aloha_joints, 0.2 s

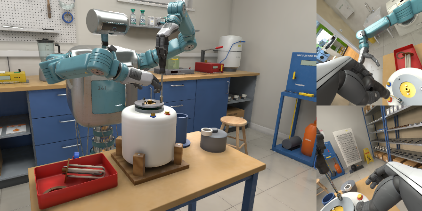R joints 99 15 -71 43 133 -75 -1, 597 -5 1090, -58 58 -57, 71 70 0, 45, tips 15 17 124, 21 77 126, 4 77 125. L joints 131 38 -85 88 114 -77 1, 508 115 1206, 0 0 -100, -57 82 0, 22, tips 16 -28 124, 21 -67 125, 4 -64 125. Torso joints 246. Base. Camera 1330 -410 1243, -82 51 -26, 52 85 3
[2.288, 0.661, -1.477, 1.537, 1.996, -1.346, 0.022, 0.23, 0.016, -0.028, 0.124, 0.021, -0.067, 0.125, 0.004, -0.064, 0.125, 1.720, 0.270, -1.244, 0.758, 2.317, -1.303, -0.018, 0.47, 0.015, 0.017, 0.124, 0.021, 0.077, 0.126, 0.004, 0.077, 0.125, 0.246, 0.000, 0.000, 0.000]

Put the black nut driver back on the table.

[2.300, 0.646, -1.470, 1.505, 2.004, -1.370, 0.013, 0.08, 0.018, -0.056, 0.114, 0.021, -0.048, 0.119, 0.005, -0.055, 0.121, 1.720, 0.269, -1.244, 0.756, 2.317, -1.303, -0.019, 0.48, 0.015, 0.017, 0.124, 0.021, 0.077, 0.126, 0.004, 0.077, 0.125, 0.246, 0.000, 0.000, 0.000]
